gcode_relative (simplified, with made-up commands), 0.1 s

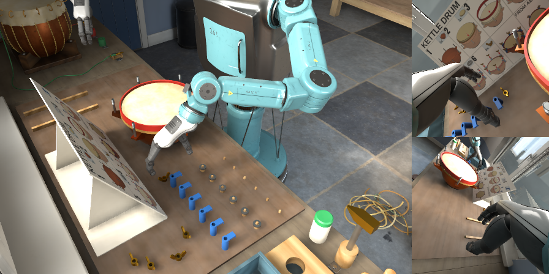R 499 -330 212, 0 0 -100, 62 79 0, 60, tips 15 9 124, 21 84 125, 4 84 125. L 640 257 112, 0 0 -100, -98 18 0, 96, tips 15 11 123, 24 -106 124, 6 -106 125. Base. Camera 1046 800 790, -52 -53 -67, -71 71 -1

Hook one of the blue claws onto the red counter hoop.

T1 G91 G1 X0.0 Y0.0 Z0.0 A0.0 B0.0 C0.0 S59.9
T2 G91 G1 X-0.7 Y0.0 Z-1.9
T2 M100 (thumb) 0.0 -4.4 0.6
T2 M100 (index) 0.4 2.2 0.6
T2 M100 (middle) 0.4 3.2 0.2
